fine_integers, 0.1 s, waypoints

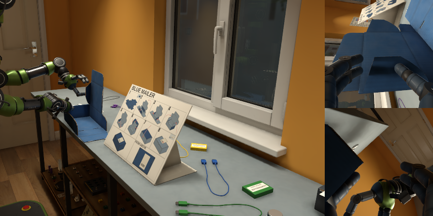R 386 113 108, 23 97 -7, -79 23 56, 68, tips 0 -41 146, 12 44 146, -12 44 147. L 506 75 182, 36 -92 -14, -5 13 -99, 53, tips 0 36 145, 12 -34 146, -12 -34 146. Base. Camera -60 -1471 533, 56 78 -28, 82 -57 2
38633,11298,10836,-6760,17415,14322,6826,0,-4146,14555,1152,4399,14635,-1152,4381,14680,50563,7523,18242,-4076,21692,-18755,5317,0,3587,14550,1151,-3435,14640,-1152,-3443,14626,0,0,0

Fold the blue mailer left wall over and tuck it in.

38312,11227,10679,-6585,18059,14537,8040,0,-4900,14515,1151,3949,14671,-1151,3932,14680,50141,10638,17832,-2585,22533,-19487,5293,0,3538,14554,1151,-3442,14635,-1151,-3445,14621,1,3,1
